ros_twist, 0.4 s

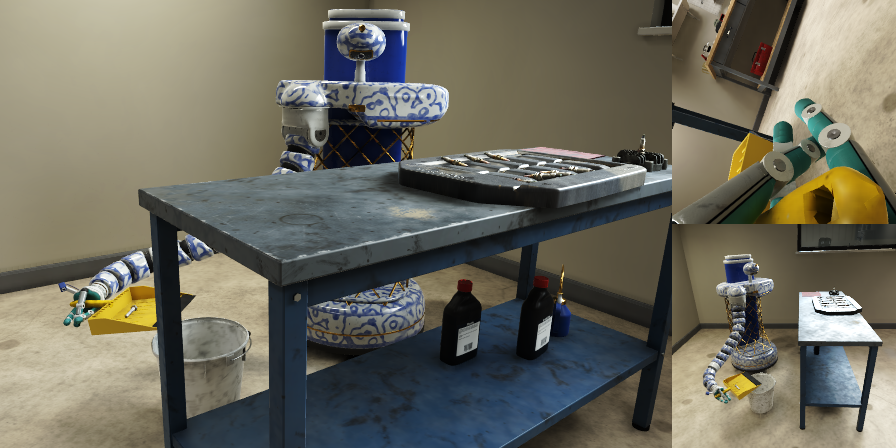R 787 -733 341, 99 12 -3, -4 9 -100, 29, tips 0 32 131, 13 12 155, -15 8 156. Camera 2146 177 1031, -96 -12 -26, -13 99 3

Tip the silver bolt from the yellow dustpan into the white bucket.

twist: {linear: {x: -0.009, y: 0.042, z: 0.108}, angular: {x: -0.45, y: 0.12, z: 0.12}}
gripper: {position: 0.032}
thumb: {thumb_x: 0.000, thumb_y: 0.001, thumb_z: -0.003}
index: {index_x: 0.000, index_y: 0.000, index_z: 0.000}
middle: {middle_x: 0.000, middle_y: 0.000, middle_z: 0.000}
